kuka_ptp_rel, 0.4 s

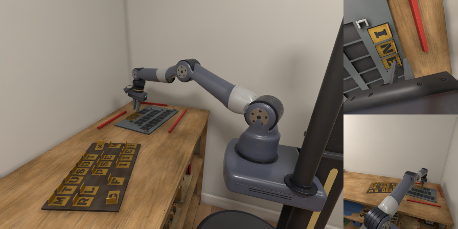R joints 21 76 19 3 74 77, 739 -251 46, 20 -3 -98, 97 -14 20, 17. Torso joints 503. Base. Camera 183 720 468, 29 -88 -39, -95 -32 1

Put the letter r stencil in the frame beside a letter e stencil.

PTP_REL {A1 -4.94, A2 -9.43, A3 14.82, A4 -1.13, A5 -4.63, A6 2.38}
